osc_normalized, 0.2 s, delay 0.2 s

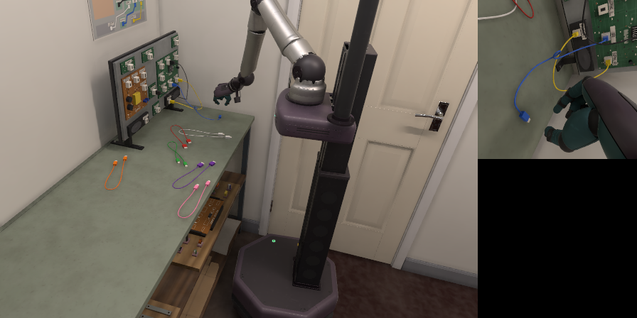R 438 -396 942, 5 -54 -84, 100 6 1, 13, tips 15 27 124, 15 67 125, 6 44 74, -10 41 66, -22 39 59. Base. Camera 144 1252 1667, 9 -84 -53, -99 -15 7

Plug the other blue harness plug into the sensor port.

[0.002, -0.001, -0.010, 0.000, 0.000, 0.000, 0.73, 0.000, 0.000, 0.000, 0.000, 0.000, 0.000, 0.000, 0.000, 0.000, 0.000, 0.000, 0.000, 0.000, 0.000, 0.000, 0.000, 0.000, 0.000]
